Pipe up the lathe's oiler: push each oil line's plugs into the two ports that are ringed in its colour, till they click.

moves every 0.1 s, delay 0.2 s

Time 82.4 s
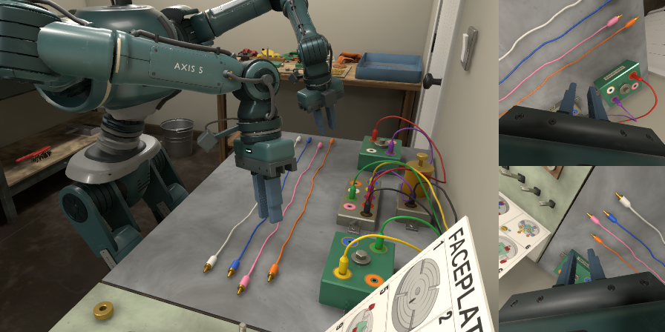C526 R506589383505596472445526579022e438515371 L550592496523595519590472533022e523510554

R482511516485485522500 L493507543526516508500
R483510516485485521500 L493506543526516509500
R483511514485485521500 L493506542525517509500
R483513513486485521500 L493506541525516508500
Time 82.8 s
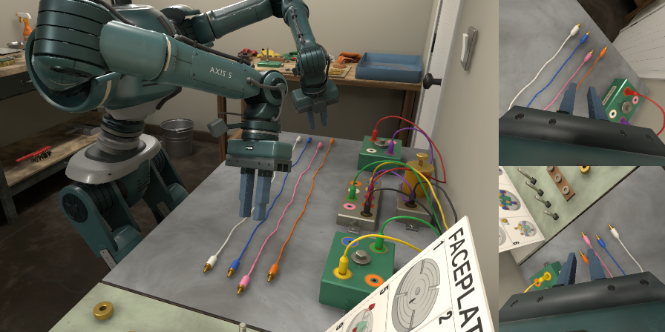C526 R498593390483584448420519557022e452515378 L547595517520584551598479497022e525513554

R486516510487487519500 L494508540523515507500
R489519506489489516500 L495511538520513507500
R493522501492492511500 L498518532514509505500e504515503
R495524497496496506500 L501524526509505503500e505521507
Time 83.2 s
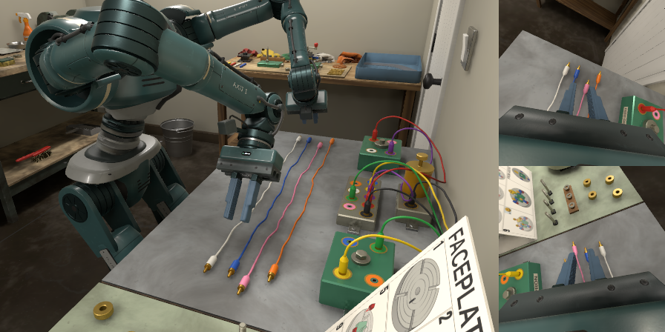C526 R492598394475568431408506539022e464519387 L544598531524569569596493473022e525515553

R497521494498498503500 L503524517504502501500e505522506
R499516495 L504519510e503517506
R500510496 L503513505e502515506
R500506498 L502508503500500500500e501511507
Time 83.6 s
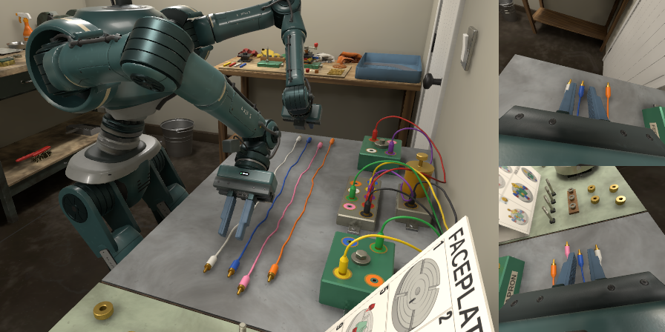C526 R491607393473561426406500533022e468525389 L545607541527561574594500466022e527523556

R500502499 Le501508504
hold
hold
hold
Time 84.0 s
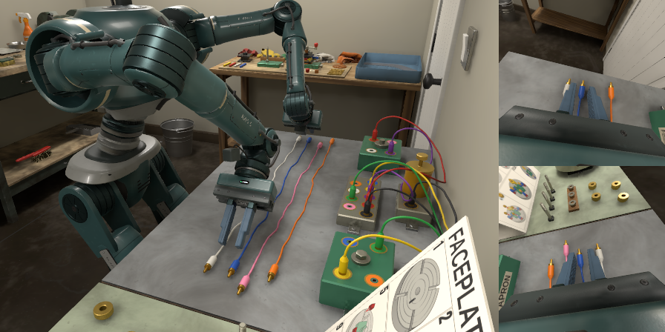C526 R491609392474561426406500533022e468526389 L545609542527561574594500466022e527527558

hold
R502507497 L503507503
R504514494 L506514506
R505518493 L506517507e501514504
R503516495 L504516505e501516505
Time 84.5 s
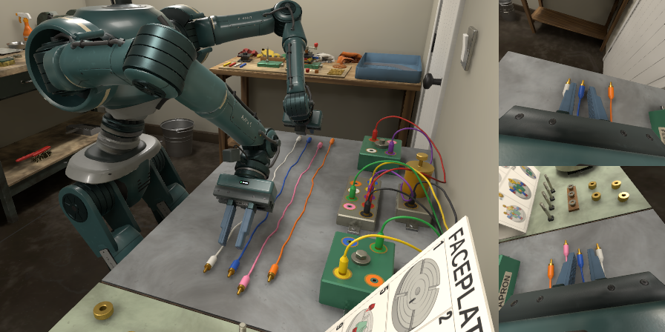C526 R491612391474562426406500533022e469528389 L547612543527561574594500466022e528528558

R501514498 L502514503e501516503
R501511500e502510501 L501511501
R501508500e499511498 L500508500
R500506500e497510496 L500506500
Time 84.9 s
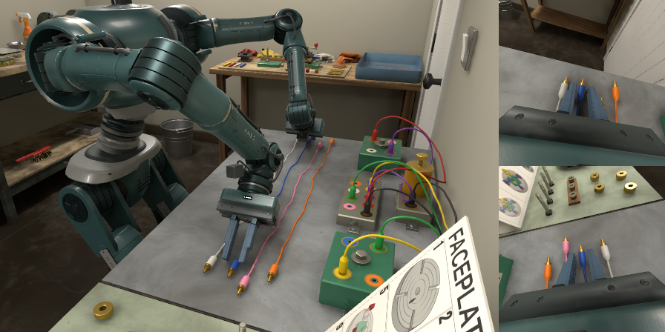C526 R492618390474561426406500533022e470532390 L548618545526561574594500466022e528534559

Re497506496
hold
hold
R500502499501501500478 L500502500500500500478
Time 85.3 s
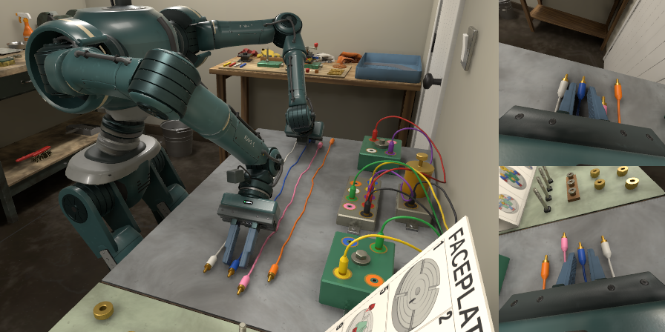C526 R492619390474561425406500533022e469535389 L548619545527561575594500466022e528535559

hold
hold
R499502500500500500500
hold
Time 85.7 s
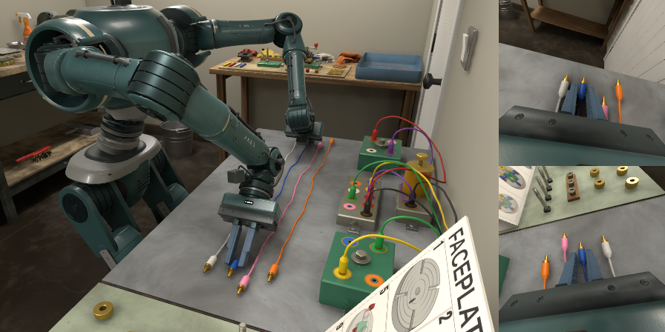C526 R492619390473562426406500534013e469535389 L547619545526561575594500466013e528535559

hold
R500494500502503499500 L501494498497497501500
R500484500505507498500 L502484496495494501500
R504471500508512496500 L502471493492489502500
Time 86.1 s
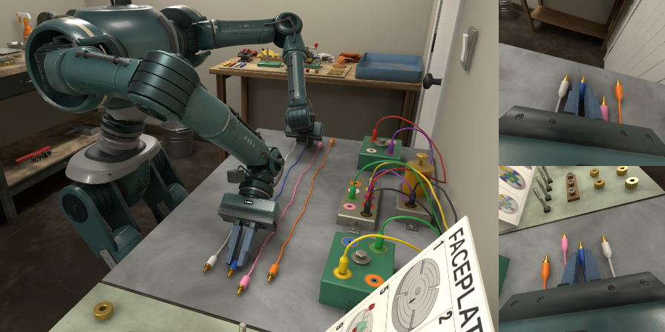C526 R492619390472562427406500535012e469535388 L548618544525562574595500468011e528535560

R506464500510516495500 L502464488490484502500
R510460500511520494500 L505460483487480502500e495479511
R513460501512522493500 L506460478485478502500e496481506
R515460502512523491500 L507461475485477500500
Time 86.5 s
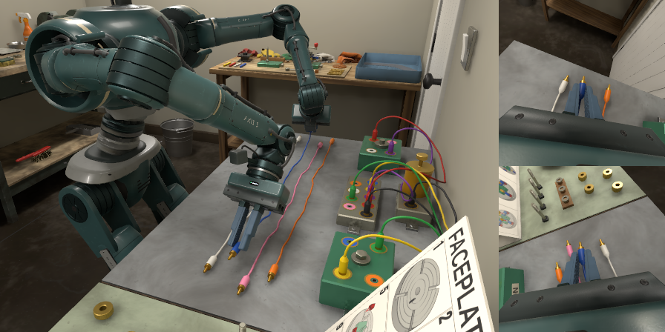C526 R495605390463573443416500555012e462527383 L549605540508572568599500488011e526527565

R516461502511523489500 L507462473485477499500
R518463501510523488500e488485495 L508464470485478498500
R520464501509523488500 L509464467485478497500
R523466502508523488500 L509467463486478495500
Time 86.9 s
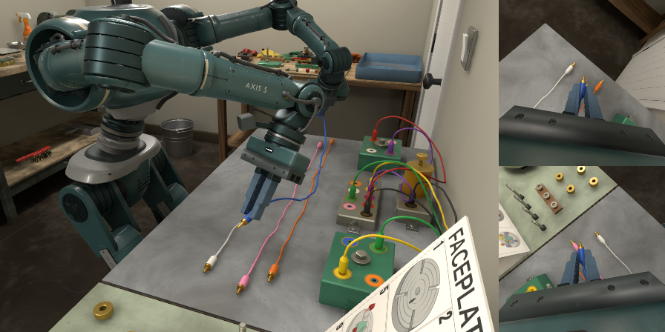C526 R503587390461588472442500582012e456521379 L553587527488587548597500525011e525522566

R525468503507522488500 L509468459486478494500e500487486
R528469503505521487500 L509470455487479494500
R531471503504520487500 L510471451488480493500
R534474503503519488500 L510474447489482492500
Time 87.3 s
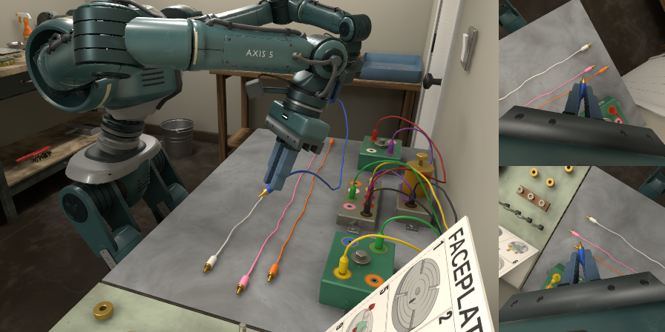C526 R512575391470595490467500594012e455517380 L556575512484595528586500550011e525517560

R535476503502518488500 L511477444490483492500
R536480504501517486500e509492511 L511481443490483491500e498491465
R537485503501517484500e506493509 L512487443489484489500e498492467
R535494502500515482500 L513496446488485485500e498496476
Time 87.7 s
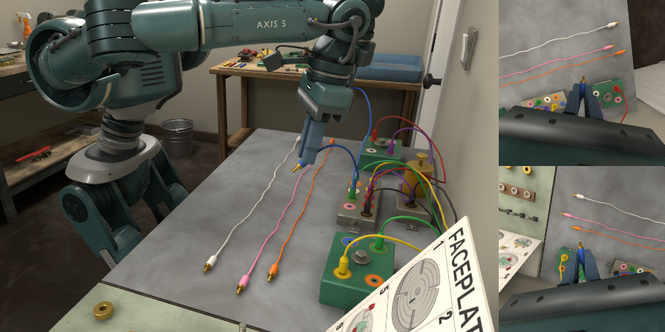C526 R526565393486599499493500600012e459514384 L561565489490599510570500571011e525514546

R532503501499513478500 L516507450486487482500e499500487
R526516500497510475500 L517522460485491480500
R519526499497507473500 L517534471485494478500
R512536499497503473500 L517544482485497477500
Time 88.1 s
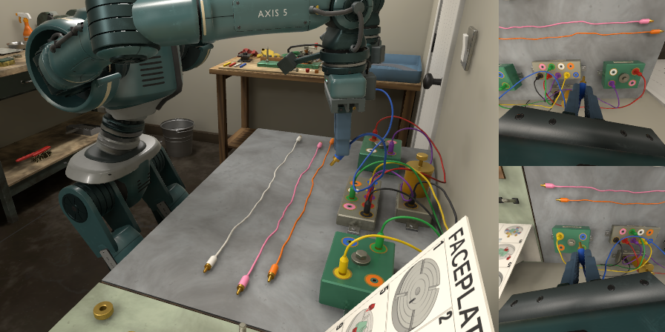C526 R541567393521598497514500599012e456514382 L568569467517598490555499584011e525514540

R508540499496501474500 L516547489485500477500
R505540499496500477500e477518482 L513547492487501480500e505517516
R504538500497499481500e484517487 L510545494489501483500e504518508
R503536500499499487500e492517492 L505542496493501489500e504520502
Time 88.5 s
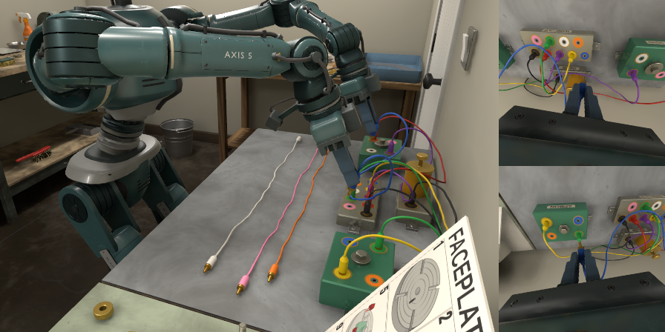C526 R544583393553584491515501599012e446522373 L574588462545585472553500585011e527520546

R502535500500500493500 L502538498496501494500e504521498
R501528500500500497500 L501529500e503517496
R500521500 L501522501e502513496
R500512500 L500513501e501507497
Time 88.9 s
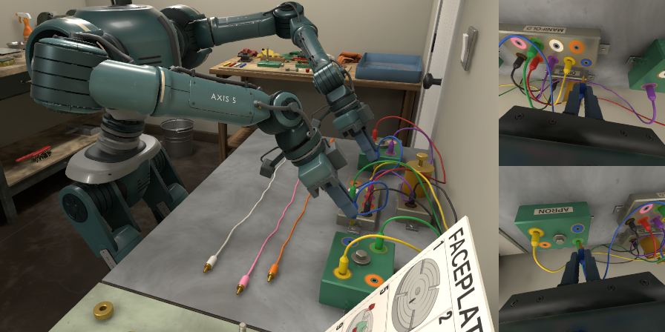C526 R545595393561579491515499599012e445528371 L575601461552579467554500584011e528528546

R500506500 L500507500
L500502500
hold
R500500500
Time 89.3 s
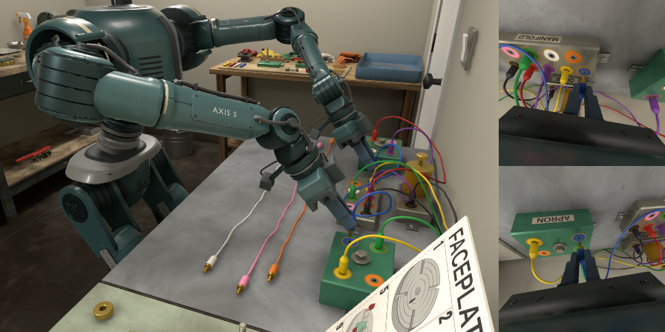C526 R545598393561579491515499599012e445530371 L575604461552579467554500584011e529530545

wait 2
R500503499 L498502500
R501506499 L498504501
R501509499 L498506501
R500510500 L500507500
R499512500500500501500 L499510500
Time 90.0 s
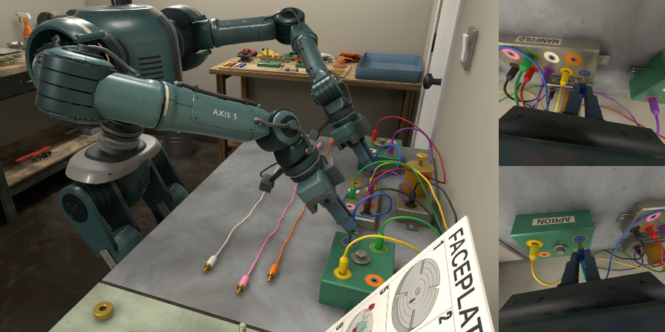C526 R545600393561579492515499599012e446531371 L574605461552579467554500584011e529531545

R499514500500500502500 L499513500501500501500
R498519499500500503500 L498517501502500503500
R498522499500500504500 L498522501
R497528499501500505500 L497526501503500504500
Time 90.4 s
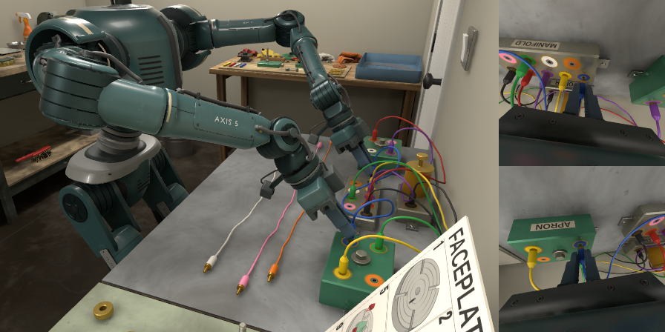C526 R545603393561579491515500599012e447533371 L574608461552579467554499584011e529533544

R497530500501500506500 L496530502504500506500
R497531499501500507500 L496531502
R497529499 L496525502503501506500
R498519499501500505500 L497515501502501504500e500500498
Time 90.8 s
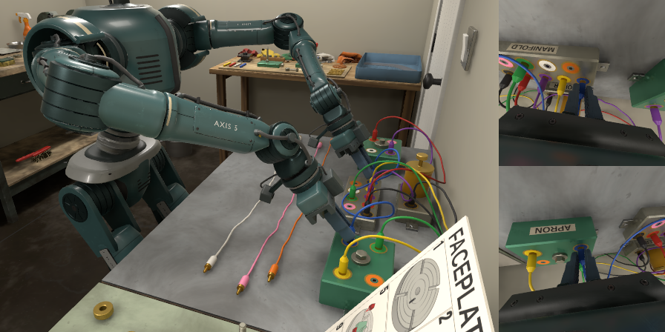C526 R545605393562578491514500599012e447534371 L575610461552579468553499585012e529535543

R499509499501500502500 L498504500500501501500
R499506499e500498500 L498502500
Re504498502
hold
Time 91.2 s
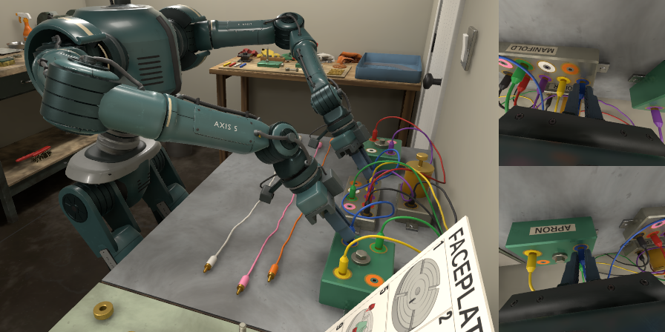C526 R545605393562578491514500599012e446534371 L575610461552579467554500584012e529534544

hold
R500502499500501501500 L498500500
R500500499 L498499500500500500500
R500499499500500500500
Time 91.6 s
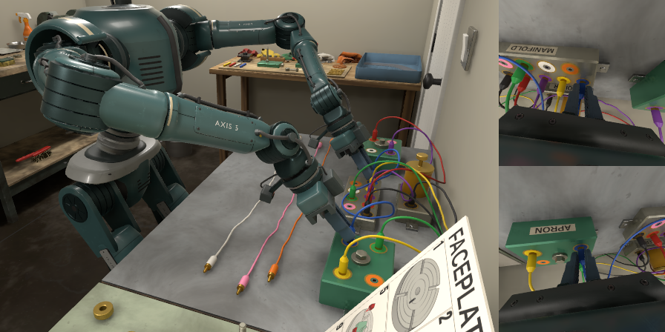C526 R545605393561579491515500599012e446533371 L575610461552579467554499584012e529534544

hold
L499498500
hold
hold
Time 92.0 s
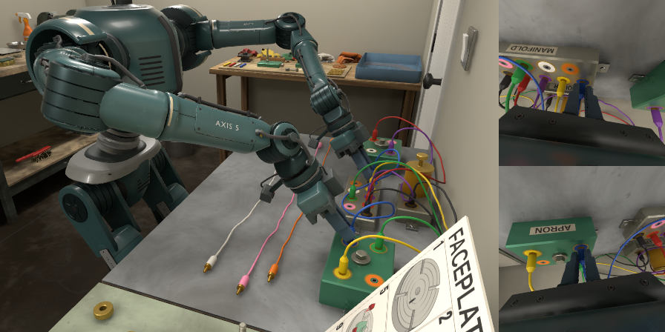C526 R545605393561579492514499599012e446533371 L575610461552579467554499584012e529533545

L500500500
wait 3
R500499499500500500510 L500500500500500500511
hold
hold
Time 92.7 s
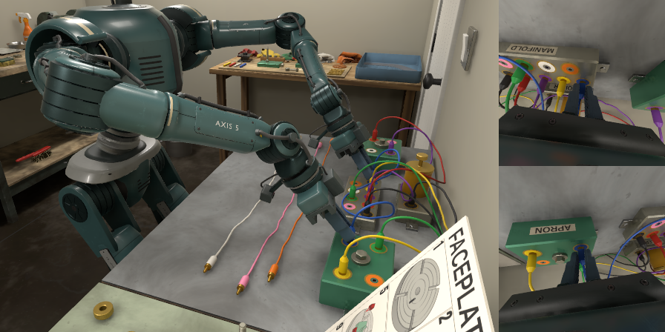C526 R545604393561579492514499599016e446533371 L575610461552579467554500584015e529534545

L500500500
R499500501 L499499500
R494494501 L494492503
R488484502 L488482508
R479472503 L479469513
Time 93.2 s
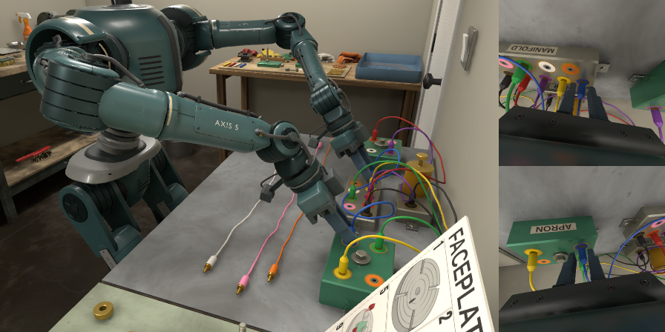C526 R544604393561579492514499599022e445532371 L574610461552579467554500584023e529533545

R471464504499500501500 L473459517502501501500e495471524
R468464504495496507500 L471460522508505503500e492465522
R468469504491490514500 L472466528515510505500e490465518
R469480504489485520500 L476481533521513507500
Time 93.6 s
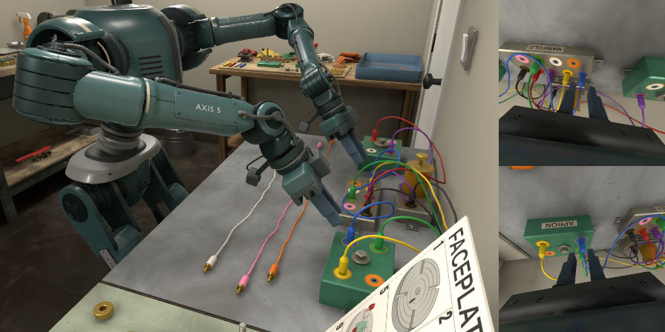C526 R533590394559580491513502599022e436526367 L564594468550581469556497582023e527522555

R469490504487483523500 L480493537525515509500
R470500503486483524500e510482508 L483503539526517510500
R470506503486483524500e515484510 L485506540526517509500
R471510502486483524500e517488510 L486508541526517509500
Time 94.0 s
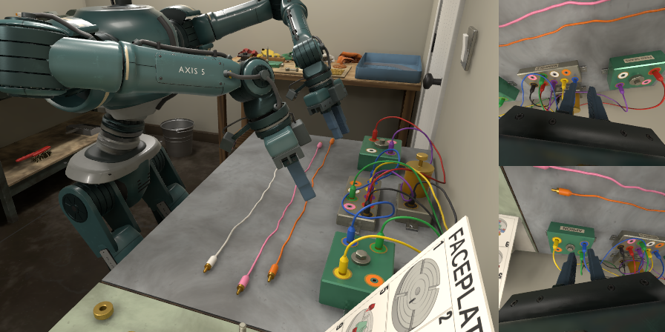C526 R522584395539591487491518598022e436518369 L556589481538591485571482568023e524513559

R471512502487483524500e519491511 L486508540526517509500
R471512502487483524500 L486508539526516509500
R471511502486483524500 L486508539526516508500
R472511502486483523500 L486507539526516508500e502504497
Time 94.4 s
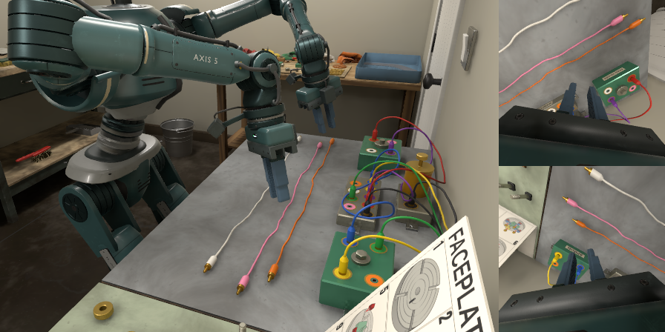C526 R510588396512596475460528587022e443514373 L550592498526596512587472540023e523511559

R472512502486484523500 L487507539526516509500e503507498
R473511502486484523500 L487508539525516509500
R473511502487484523500 L487508538525517508500
R473511502487484523500 L486507538525517508500
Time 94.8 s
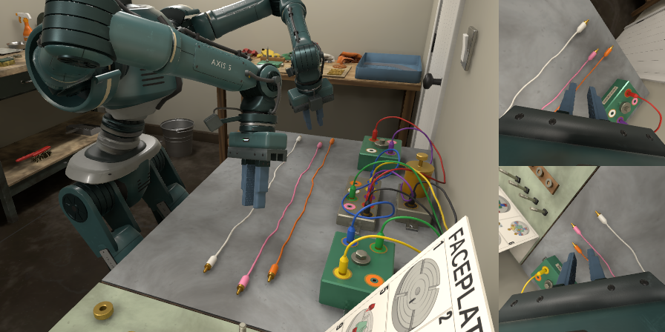C526 R497593397487587453428524565022e452513379 L544595516520588544597476503023e524513558

R474511502487484522500 L487507538525516508500
R476513501488485520500e524506519 L488508537523514507500
R478515500490488517500 L489510534520512506500
R482519497493491512500 L493515530515509505500
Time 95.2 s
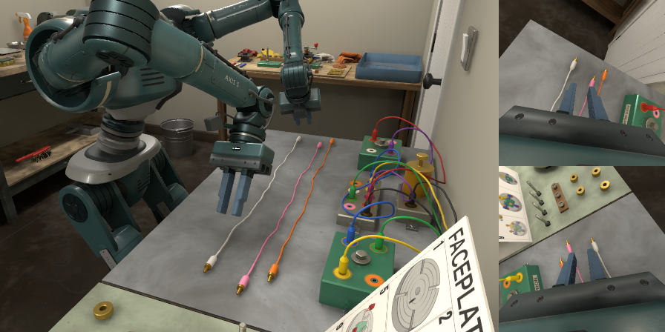C526 R486598398475570434410509544022e462515386 L538599532524571566596491475023e525514555

R486522495496495507500 L497521526509506503500
R491522494498498504500 L500522519e504519510
R496517495 L501518512e503520509
R499511497500500500500 L502512506500500500500e502513506
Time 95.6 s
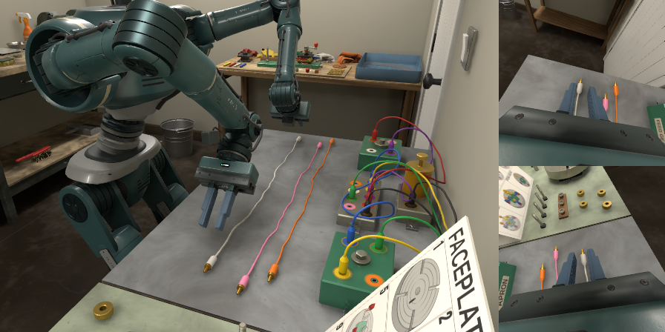C526 R480606396472562426406500535022e467521389 L536606542528561574593500464023e526520556

R499506498 L502507502
R500503499 L501503500
hold
hold
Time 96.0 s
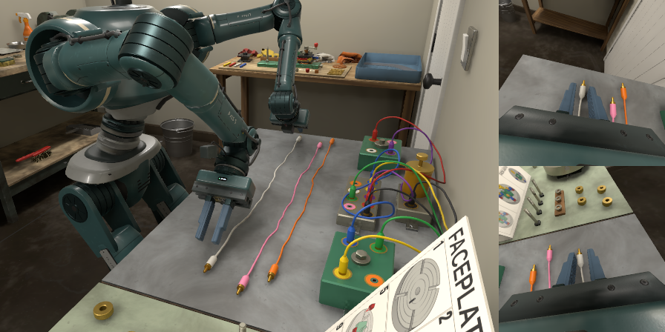C526 R480610395472562426406500535022e467523389 L537610544528561574593500464023e527524557

R502507496 L504507504e501509506
R505514493 L507514507e501517510
R505517493e501516497 L507518507e501518508
R503516496e499520495 L505516504
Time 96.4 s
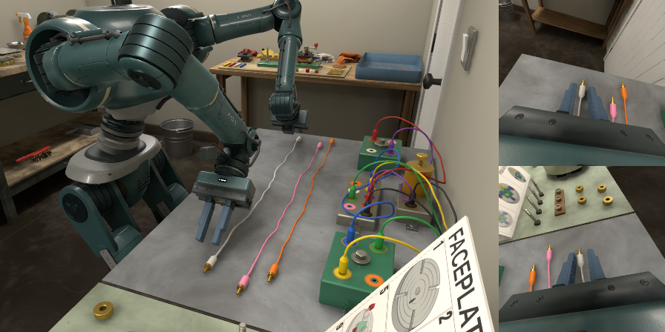C526 R481612394472562426406500535022e468525389 L538612545528561574594500465023e527527559

R501513497e498516494 L503513502
R500512499e501511499 L501512501e501513501
R500508500 L501509500e500515505
R500506500 L500507501e500511504
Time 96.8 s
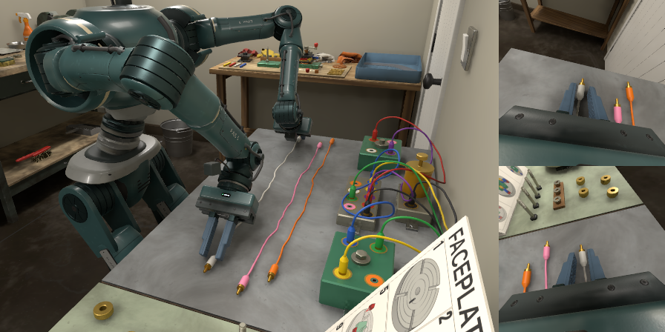C526 R481618392472562426406500535022e467531387 L540618546528561574594500465023e528532560

Le500504502
hold
hold
R501503500501501500478 L500504501500500500478
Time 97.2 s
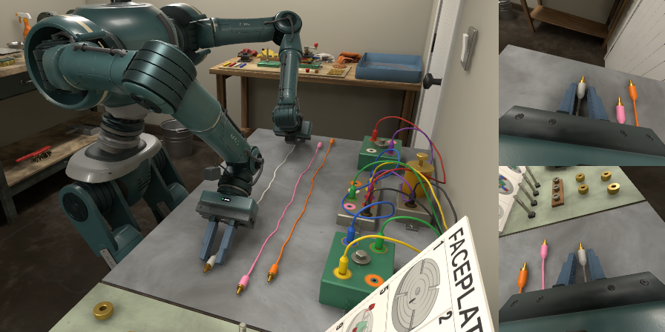C526 R481619392472561426406500535022e468532388 L540619547528561574593500465023e528534561

hold
L502504500499500500500
R500503500
hold
